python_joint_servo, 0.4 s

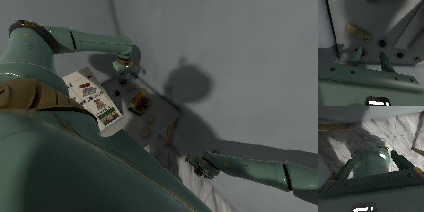R joints 80 9 -135 97 -138 57 -86, 322 -70 635, 0 0 -100, 0 -100 0, 110. L joints 111 79 -122 93 111 -98 -50, 406 556 872, -14 22 -96, -98 8 17, 52. Torso joints 289. Base. Head 40 54. Camera 142 47 1313, 44 37 -81, 64 -77 0
right.servo_j([1.400, 0.165, -2.359, 1.701, -2.413, 0.990, -1.506])
right.gripper.move(0.110)
left.servo_j([1.945, 1.375, -2.123, 1.621, 1.929, -1.708, -0.871])
left.gripper.move(0.052)
torso.move(0.289)
base.move(0.000, 0.000, 0.000)
head.move(0.699, 0.951)

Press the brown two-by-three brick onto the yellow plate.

left.servo_j([1.853, 1.298, -2.135, 1.407, 1.898, -1.588, -0.733])
head.move(0.698, 0.951)
